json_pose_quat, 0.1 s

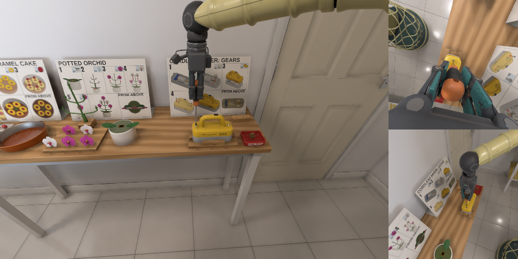R 716 98 241, 0 1 -100, 98 22 0, 30. Camera 135 13 515, 78 12 -61, 16 -99 0
{"arm": {"position": [0.716, 0.098, 0.241], "rotation": [0.004, -0.626, -0.780, -0.005], "gripper": 0.030}}

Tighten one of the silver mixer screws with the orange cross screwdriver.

{"arm": {"position": [0.717, 0.100, 0.238], "rotation": [0.006, -0.799, -0.602, -0.003], "gripper": 0.021}}
